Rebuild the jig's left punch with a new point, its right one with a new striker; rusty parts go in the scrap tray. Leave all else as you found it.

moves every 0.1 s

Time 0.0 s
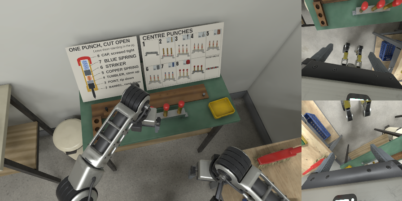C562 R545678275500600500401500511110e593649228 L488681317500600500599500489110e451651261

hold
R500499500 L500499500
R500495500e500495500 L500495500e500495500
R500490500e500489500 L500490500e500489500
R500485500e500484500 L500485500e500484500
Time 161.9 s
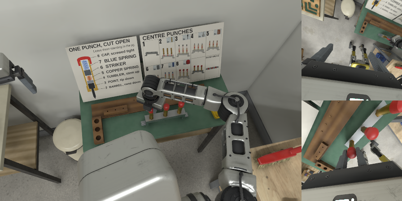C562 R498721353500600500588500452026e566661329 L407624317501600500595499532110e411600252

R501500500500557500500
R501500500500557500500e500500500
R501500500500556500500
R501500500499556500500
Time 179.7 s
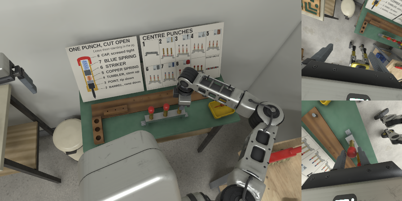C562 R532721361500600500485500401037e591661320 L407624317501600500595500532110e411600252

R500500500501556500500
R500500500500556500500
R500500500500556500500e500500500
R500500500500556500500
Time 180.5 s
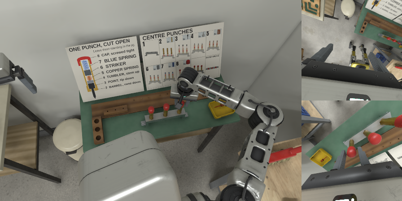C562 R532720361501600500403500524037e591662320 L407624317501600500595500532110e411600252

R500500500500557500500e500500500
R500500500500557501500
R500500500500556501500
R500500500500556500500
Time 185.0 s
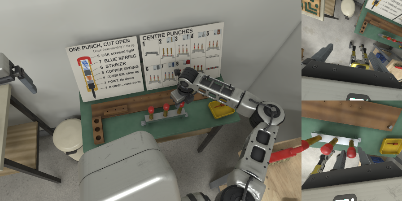C562 R532721361500600500583500556037e591660320 L407624317501600500595500532110e411600252

hold
R500499500
R500499500500504500500
R500499500500523500500
R500500500500544500500
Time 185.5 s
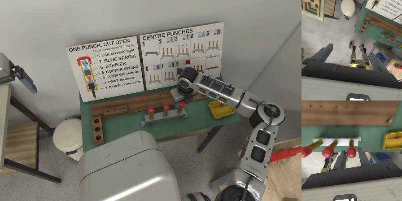C562 R532720361500600500594500535037e591660320 L407624317501600500595500532110e411600252

R500500500500554500500e500499500
R500500500500556500500
R500500500500556500500
R500500499500556500500
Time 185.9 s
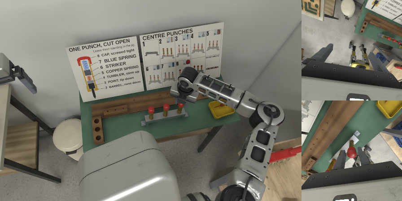C562 R532720361500600500589500455037e591660320 L407624317501600500595500532110e411600252

R500500500500556500500e500499500
R500500500500556500500
R499500500501556500500
R500500500500556500500
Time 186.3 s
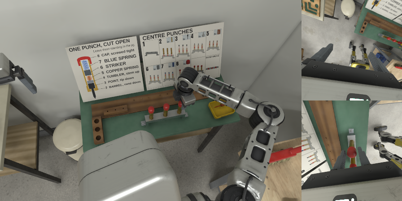C562 R532720361500600500527500404037e591660320 L407624317501600500595500532110e411600252

R500500500500556500500e500500500
R500500500500556500500
R500500500500556500500
R500500500500556500500e500500500
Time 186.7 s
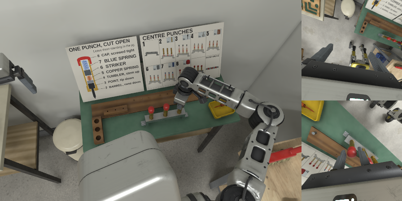C562 R532720361500600500446500416037e591661320 L407624317501600500595499532110e411600252

R500500500500556500500
R500500500500556500500
R500501500500556500500
R500500500500556500500e499499501
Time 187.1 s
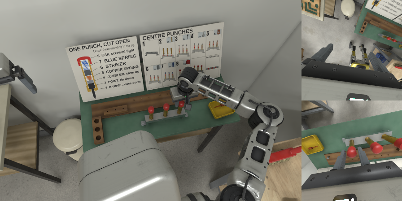C562 R532720361500600500401500483037e591662320 L407624317501600500595500532110e411600252

R500500500500556500500
R500499500501556500500
R500500500501556500500
R500500500500556500500e500499500
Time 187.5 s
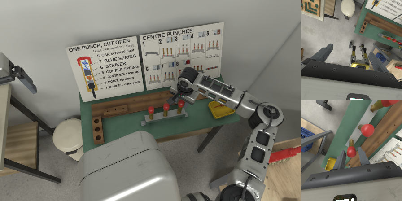C562 R532720361500600500421500561037e591662319 L407624317501600500595500532110e411600252

R500500500500556500500
R500500500500556500500
R500501499500556500500
R500500500500552500500e500499500
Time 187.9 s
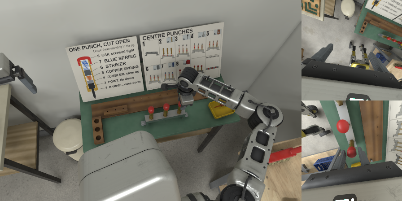C562 R532720361501600500492500600037e591662319 L407624317501600500595500532110e411600252

R500500500501533500500
hold
R500500500500502500500
R500500500500500501463
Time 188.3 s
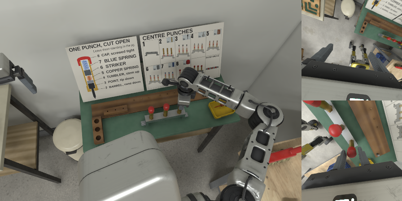C562 R532720361501600500512500599036e591662319 L407624317501600500595500532110e411600252

hold
R500500500500500500500
hold
R500500500500496500500
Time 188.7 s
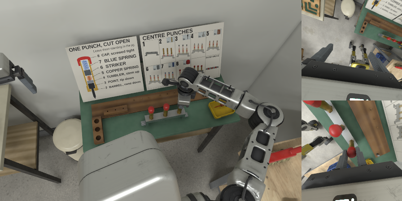C562 R532720361500600500511500599026e591662319 L407624317501600500595499532110e411600252

R500500500500477500500
R500500500499456500500
R500500500499446500500
R500500500500444500500
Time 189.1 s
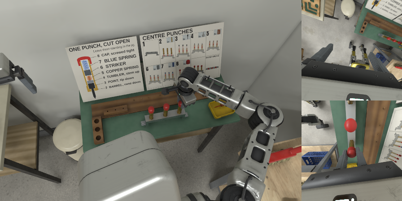C562 R532720361500600500450500586026e591662319 L407624317501600500595500532110e411600252

R500500500500444500500e499497501
R500500500500444499500
R500500500500444499500
R500500500500443500500
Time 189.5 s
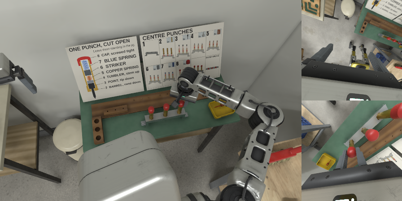C562 R532720361500600500402500521026e591662319 L407624317501600500595500532110e411600252

R501500500500443500500e499498501
R500500500500444499500
R500500501500444499500
R500500501500444499500e499496501
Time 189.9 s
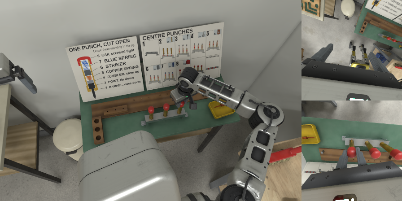C562 R532720361500600500419500441026e591661319 L407624317501600500595500532110e411600252

R500500501500444500500
R500500500500444500500
R500501500500444500500
R500501500501444500500
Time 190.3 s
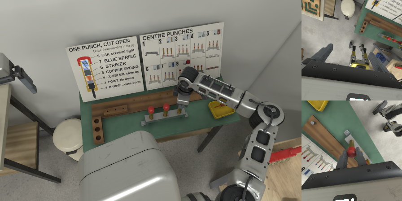C562 R532720361500600500489500401026e591661320 L407624317501600500595499532110e411600252

R500501500501443500500e499497501
R500501501500443500500
R500501501500444500500
R500501500501444500500
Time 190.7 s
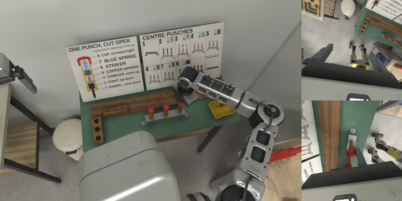C562 R532720361500600499566500425026e591660320 L407624317501600500595500532110e411600252

R500501500501444500500
R500501500500444500500e499497501
R500501500500444500500
R500501500500444500500
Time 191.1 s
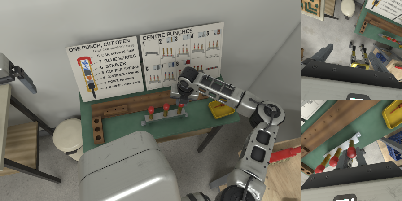C562 R532720361500600500600500499026e591659320 L407624317501600500595499532110e411600252

R500501500500443500500
R500501500500447500511
R500501500500467500500
R500500500500488500500
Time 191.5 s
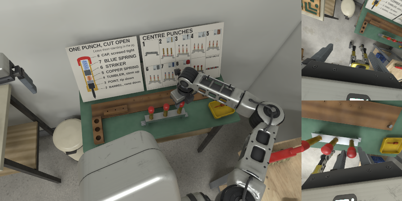C562 R532720361501600500583500556037e591660320 L407624317501600500595500532110e411600252

hold
hold
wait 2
R500499501500504500500
R500499500500523500500e499496501
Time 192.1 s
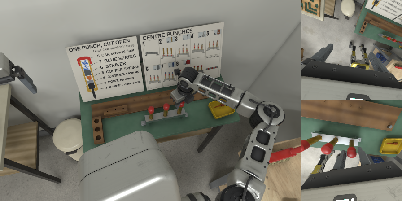C562 R532720361501600500584500555037e591660320 L407624317501600500595500532110e411600252

R500500500500544500500
R500500500501554500500
R500500500501555500500
R500500500500556500500e500499500
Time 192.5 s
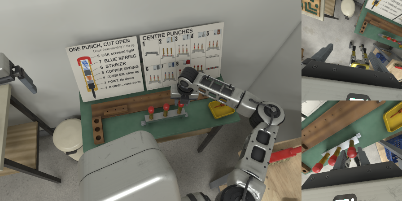C562 R532720361500600500599500486037e591660320 L407624317501600500595500532110e411600252

R500500500500556500500
R500500500500556500500
R500501499500556500500
R500500500500556500500e500500500
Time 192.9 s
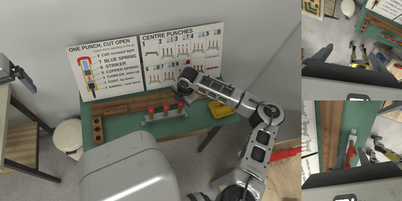C562 R532720361501600500556500417037e591660320 L407624317501600500595500532110e411600252

R500500500500555500500
R500500501500555500500
R500500500500556500500
R500500500501556500500e502498499
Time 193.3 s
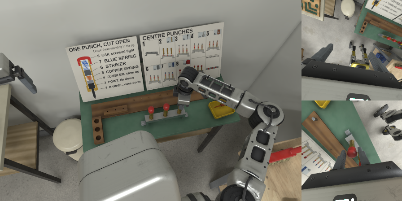C562 R532720361500600500477500403037e591661320 L407624317501600500595499532110e411600252

R500500500501556500500
R500499500500556500500
R500500500500556501500
R500500500500556500500
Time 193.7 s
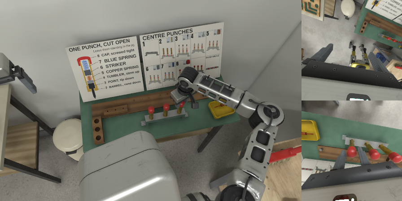C562 R532720361500600500412500452037e591661319 L407624317501600500595499532110e411600252

R500500500500556500500e500499500
R500500500500555500500
R500500500500552500500
R500500500500533500500
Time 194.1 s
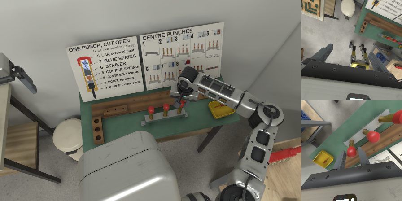C562 R532720361501600500405500530037e591661320 L407624317501600500595500532110e411600252

hold
hold
R500500500500500500463
hold
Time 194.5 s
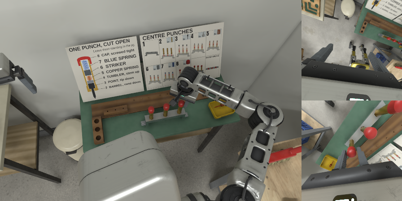C562 R532720361501600500408501540032e591662320 L407624317501600500595500532110e411600252

hold
hold
R500501500500496500500
R500501500500477500500
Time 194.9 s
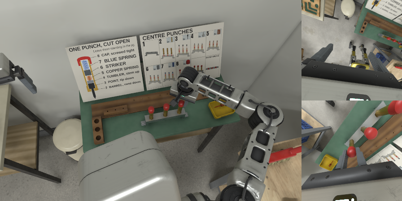C562 R532720361501600500406500534026e591662320 L407624317501600500595500532110e411600252

R500501500500456500500e502497499
R500501500500446500500
R500501500500445500500
R500501500500444500500
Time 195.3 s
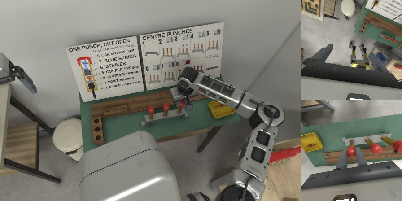C562 R532720361500600500405500467026e591661319 L407624317501600500595499532110e411600252

R500501500500444500500e500498500
R500501500500444500500
R500501500500444500500
R500501500500445499500
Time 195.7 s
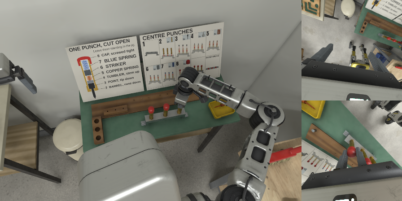C562 R532720361500600500470500405026e591661319 L407624317501600500595500532110e411600252

R500501500500445499500e499497501
R501501500500444500500
R501501500500444500500
R500501500500444499500
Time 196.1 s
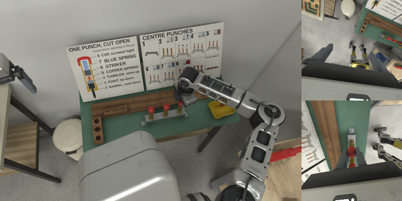C562 R532720361500600500541500409026e591660319 L407624317501600500595499532110e411600252

R500501501500444499500
R500501501500444500500e499496501
R500501501500444500500
R500501500500444500500
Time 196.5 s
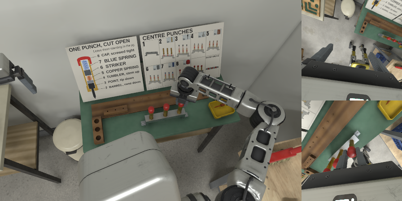C562 R532720361500600500598500479026e591659320 L407624317501600500595500532110e411600252

R500501500500444500500
R501501500500445500500
R500501500500448500500e500499500
R500501500500467500500
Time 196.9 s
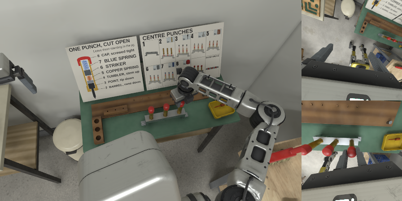C562 R532720361500600500585500553026e591660320 L407624317501600500595500532110e411600252

R500501500500488500500
hold
hold
R500497500
R500491500
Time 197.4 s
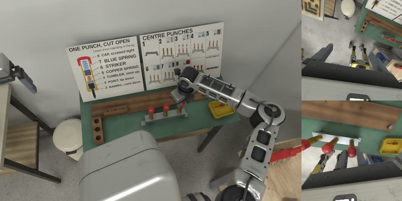C562 R532719361500600500583500556026e591659320 L407624317501600500595500532110e411600252

R500479501
R500470501
R500471500
R500478500
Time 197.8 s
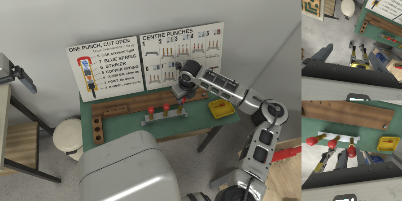C562 R532709361500600500583500556026e591656320 L407624317501600500595499532110e411600252

R500489500
hold
R500500500
hold
hold
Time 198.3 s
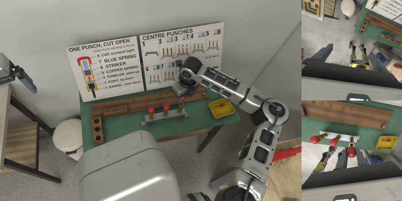C562 R532706361500600500583500556026e591655320 L407624317501600500595500532110e411600252

R500502501500503500500
R500504502500506500500
R501507505500510500500
R501510509500514500500e496501503
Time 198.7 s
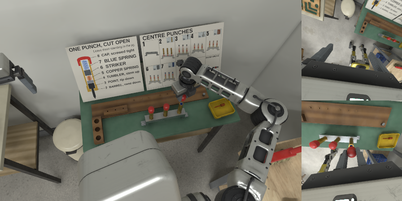C562 R533707362500600500587500549026e591656320 L407624317501600500595500532110e411600252

R502515517500517500500e492502505
R502519525501517500500
R503524529501517500500
R503528530501516500500
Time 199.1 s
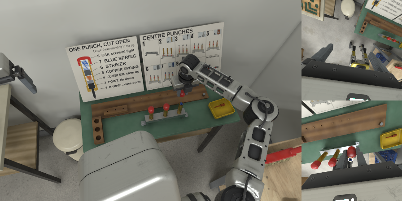C562 R533717373500600500598500522026e586658322 L407624317501600500595500532110e411600252

R503534527500514500500
R503539522500513500500
R502544518501512500500
R502546515501510500500
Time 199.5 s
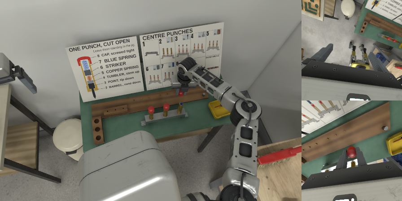C562 R534734383500600500600500503026e577665325 L407624317500600500595500532110e411600252

R501542511501508500500
R501535508501505500500e484515502
R500527504501503500500e488510502
R500520501
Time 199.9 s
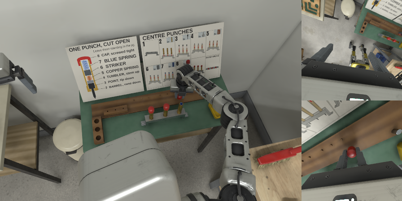C562 R535749385500600500600500496026e570672326 L407624317501600500595500532110e411600252

R500513500
R501508500
R500504500
R499501500500500500514
